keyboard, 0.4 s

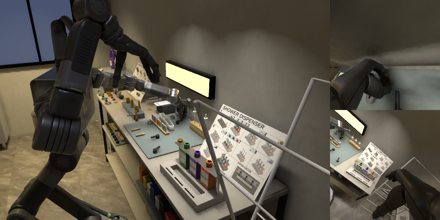R -93 188 703, 0 100 0, 87 0 49, 96, tips 15 -12 123, 21 106 124, 4 106 125, -13 107 122, -28 104 102. L 110 710 1616, 0 100 0, -48 0 -87, 22, tips 15 -27 124, 24 -64 126, 6 -64 126, -10 -40 66, -22 -40 60. Base. Camera 736, -1 37 93, 100 2 0

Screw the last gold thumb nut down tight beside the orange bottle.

L> r7 x19 thumb 3 -24 -9 index -3 14 -6 middle -1 11 -6 ring 0 0 -3 little 1 0 -4
